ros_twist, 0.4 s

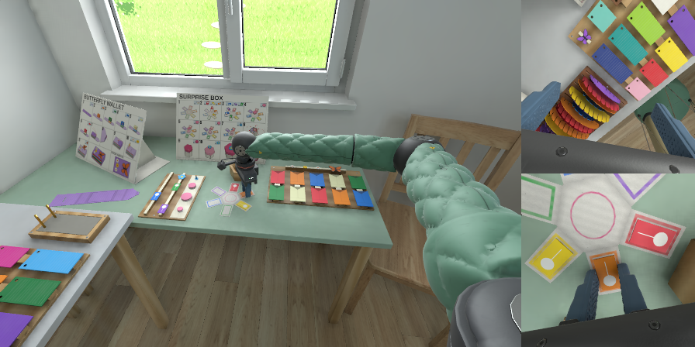R 787 -284 14, 0 0 -100, 100 -5 0, 25. L 434 612 378, 0 0 -100, 0 -100 0, 110. Head -25 37. Camera 137 -35 625, 72 -34 -60, -43 -90 0

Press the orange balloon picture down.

right_twist: {linear: {x: 0.001, y: 0.001, z: 0.008}, angular: {x: 0.00, y: 0.00, z: 0.00}}
right_gripper: {position: 0.033}
left_twist: {linear: {x: 0.000, y: 0.000, z: 0.000}, angular: {x: 0.00, y: 0.00, z: 0.00}}
left_gripper: {position: 0.110}
head: {pan: 0.00, tilt: 0.00}
